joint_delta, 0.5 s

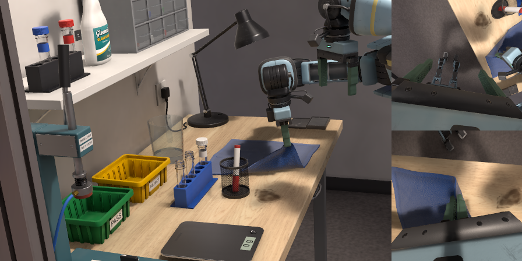R joints 103 53 -71 110 -85 104 -95, 446 -261 97, -12 4 -99, 46 89 -2, 4. L joints 151 5 -95 78 127 -97 74, 431 -30 316, 0 0 -100, 0 -100 0, 110. Torso joints 434. Camera 1311 1152 702, -35 -88 -32, -91 40 -8

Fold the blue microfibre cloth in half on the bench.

R548614479471582526591502 L498500499500499501500500
